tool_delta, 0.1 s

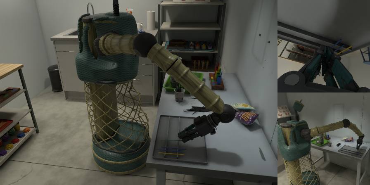R 197 707 906, -76 64 13, -15 2 -99, 3. Base. Camera 778, -2 45 89, 100 4 0

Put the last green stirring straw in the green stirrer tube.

R492475484500514495501 B500500500
